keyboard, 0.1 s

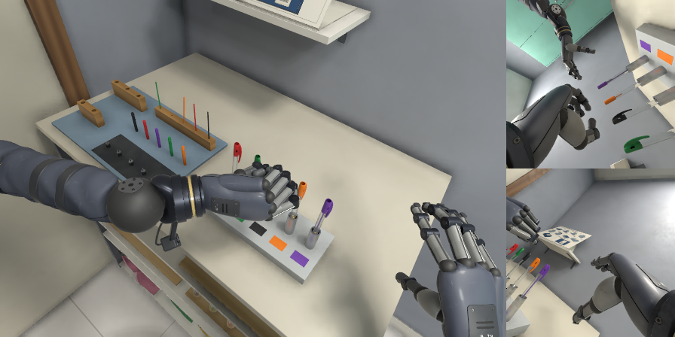R 257 372 215, -6 42 90, -3 -91 42, 96, tips 15 -12 123, 21 106 124, 4 106 125, -13 107 122, -28 104 102. L 74 354 328, 62 4 78, -78 6 62, 7, tips 18 -31 106, 18 -63 108, 6 -43 74, -9 -40 66, -21 -39 59. Base. Camera 553, 6 72 69, 100 -8 0

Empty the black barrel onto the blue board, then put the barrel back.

L> a2 f2 w3 q1 j1
